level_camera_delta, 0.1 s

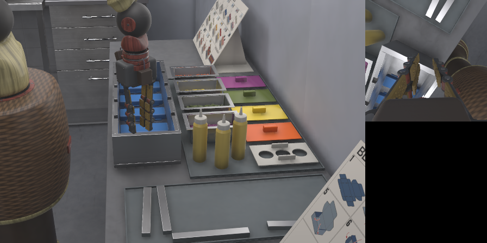R -109 598 1112, 1 100 1, -79 1 -61, 30. Base. Camera 749, 0 47 88, 100 -1 0

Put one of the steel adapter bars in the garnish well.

R522515444498519500500 B500500500
